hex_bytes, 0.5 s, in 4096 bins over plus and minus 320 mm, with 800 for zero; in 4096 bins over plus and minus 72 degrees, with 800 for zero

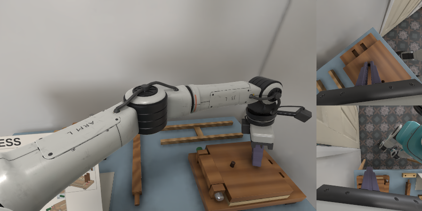R 354 199 17, 0 100 0, -100 0 5, 0. L 328 424 300, 24 96 -10, -40 0 -92, 10. Base. Camera 527, 0 56 83, 100 0 0

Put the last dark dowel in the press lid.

800800800800800800FFE8008017FC800800800D31800800800
